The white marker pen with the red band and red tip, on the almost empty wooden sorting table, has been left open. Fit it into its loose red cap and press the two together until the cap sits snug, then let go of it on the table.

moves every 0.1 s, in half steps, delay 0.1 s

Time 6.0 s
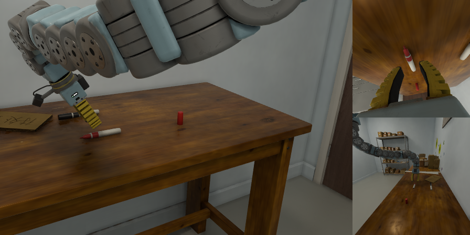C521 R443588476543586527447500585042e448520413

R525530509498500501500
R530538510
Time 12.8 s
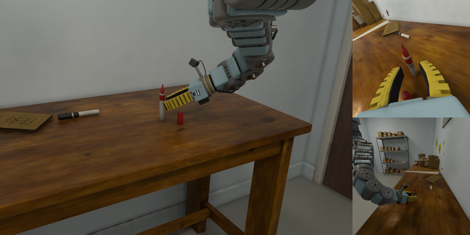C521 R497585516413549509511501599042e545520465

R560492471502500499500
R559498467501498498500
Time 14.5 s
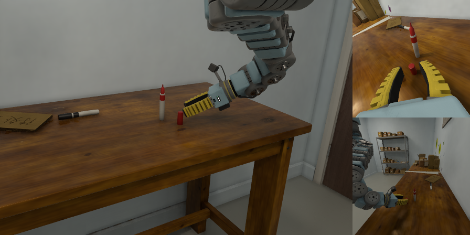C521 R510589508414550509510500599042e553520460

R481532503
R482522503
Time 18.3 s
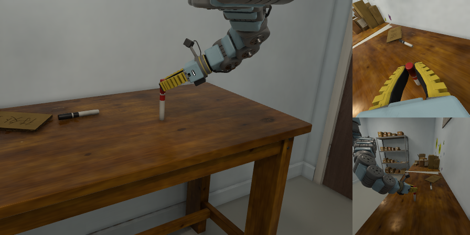C521 R491572516414550508510501599014e540505465

R500512500
hold
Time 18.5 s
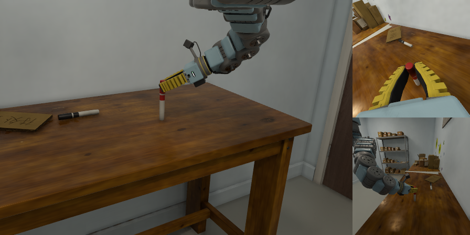C521 R491572517414550508510501599014e540506465

hold
R501510496
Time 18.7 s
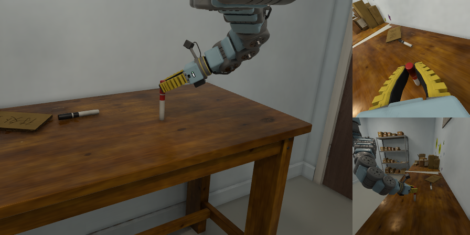C521 R491572517414550509510501599014e540506465

hold
R501508496
R501496496
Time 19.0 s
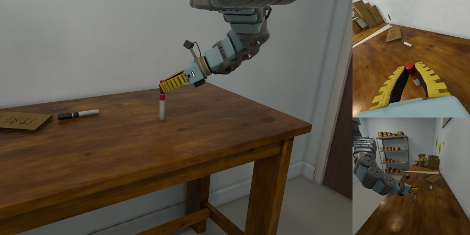C521 R491572517414550508510501599014e540506465

R501480496
R498464499
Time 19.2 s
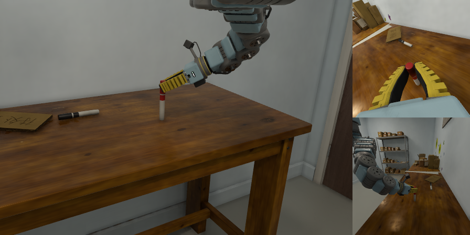C521 R491572516414550509510501599014e540504465

R498460501
R500476500
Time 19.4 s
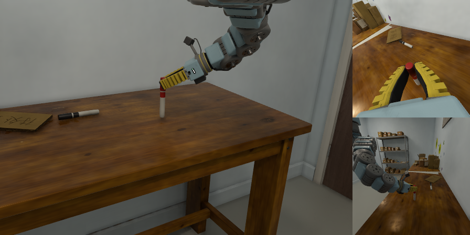C521 R491568516414551509511501599014e539502465

hold
R501502498
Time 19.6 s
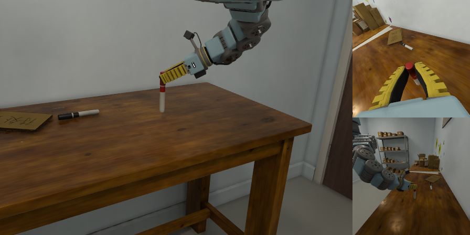C521 R491565517414551509510501599014e539499465

hold
R498500499
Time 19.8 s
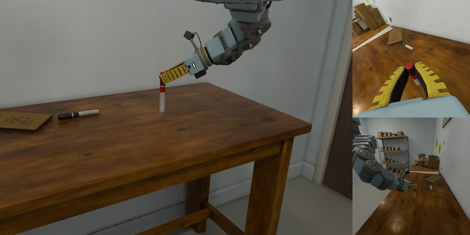C521 R491565516414551508510501599014e539499465

R485502500500498492500e478498498
R471506500503494482500e454488495
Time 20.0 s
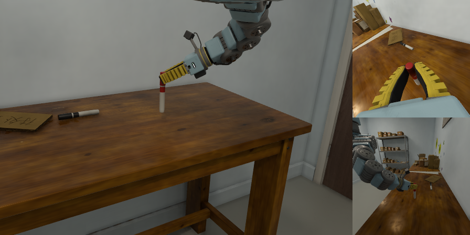C521 R491565516414551508510501599014e539499465

R456510500507490473500e437474497
R451512499509490467500e423468493
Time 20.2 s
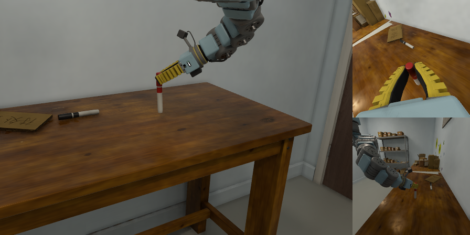C521 R487566516419558506507499600014e535498465

R446512500508490463500e411470490
R442512499508488463500e408476489
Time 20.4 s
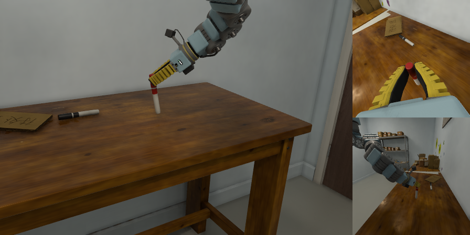C521 R482567516426567505502495600014e527495464

R442510499508488463500e406482487
R447510498510490463500e406490480
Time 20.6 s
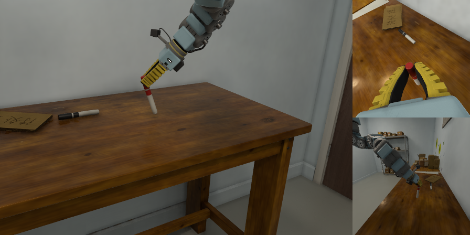C521 R475569516436577504496492600014e517493463

R446510493510490463500
R447516488510490463500
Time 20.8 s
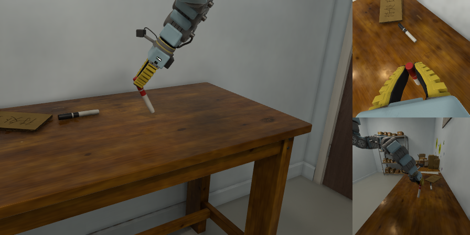C521 R468570515449586504489489599014e502491460

R450520478510490463500
R453518475508488463500
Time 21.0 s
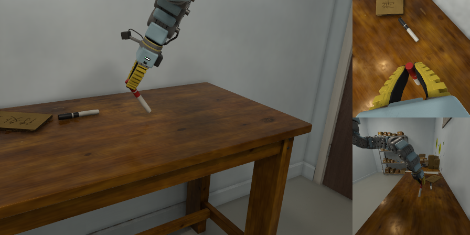C521 R463572513461592505484488598014e493492456

R453518468508488465500
R456520463510488465500e418534444
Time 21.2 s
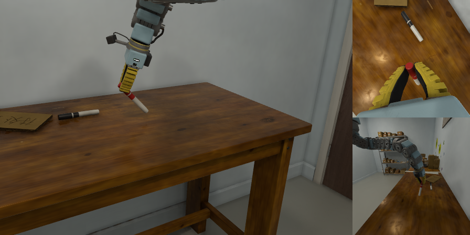C521 R458574510473596506478488597014e484494452

R457524453510488463500e418544436
R460526450508490463500
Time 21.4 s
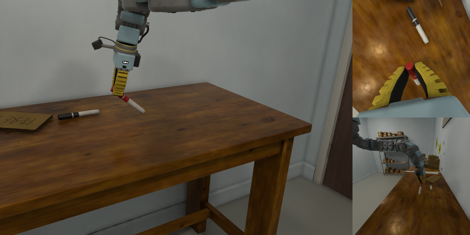C521 R453577505486599508471488595014e475499445

R461524448508490463500
R463528440508488463500
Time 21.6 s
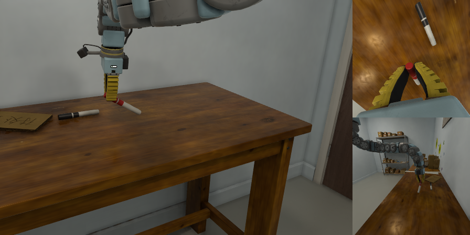C521 R450579501495599510468489594014e471501442

R465530432510488463500
R465530430508488463500
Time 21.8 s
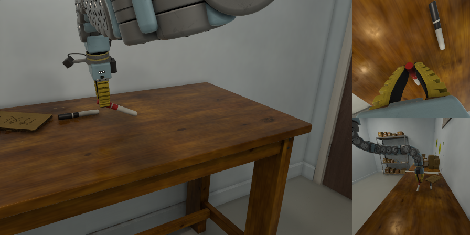C521 R446582494508599514462491592014e464507435

R465530430508488463500
R465530432508488465500e438546437
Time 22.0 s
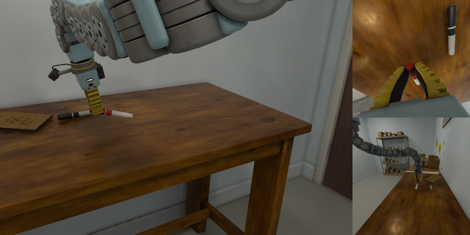C521 R442585486521596517457493590014e458513427

R467534433507490467500e432530438
R470536444506490471500e437524449
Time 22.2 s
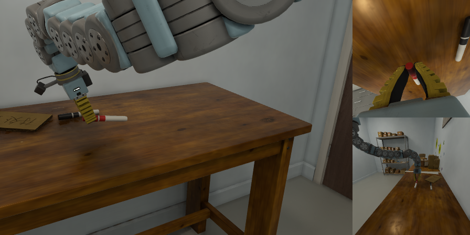C521 R439588479532592521452497588014e452518420

R480536466503494482500
R495536488502498494500
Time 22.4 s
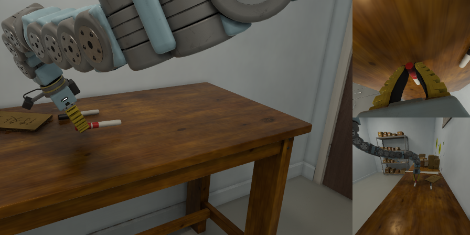C521 R435593472542587525449500586014e443522413

R502530499
R500520500
